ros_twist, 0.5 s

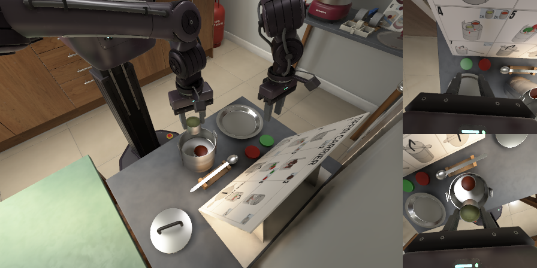R 432 -11 167, 0 0 -100, -41 -91 0, 47. L 587 192 157, 12 -2 -99, -17 -98 0, 39. Camera 734 -273 612, -44 43 -78, 72 69 -3

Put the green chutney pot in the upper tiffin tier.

right_twist: {linear: {x: 0.001, y: -0.002, z: -0.063}, angular: {x: 0.00, y: 0.00, z: 0.00}}
right_gripper: {position: 0.041}
left_twist: {linear: {x: 0.000, y: 0.000, z: 0.000}, angular: {x: 0.00, y: 0.00, z: 0.00}}
left_gripper: {position: 0.039}
